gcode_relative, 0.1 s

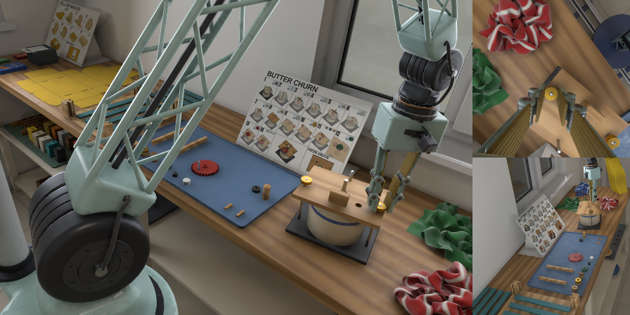R 652 -222 166, -1 0 -100, -67 74 1, 27. Base. Camera -148 -395 716, 67 53 -53, 65 -76 7

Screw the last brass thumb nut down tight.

G91 G1 X0.0 Y0.0 Z0.0 A0.0 B0.0 C-3.6 S19.3
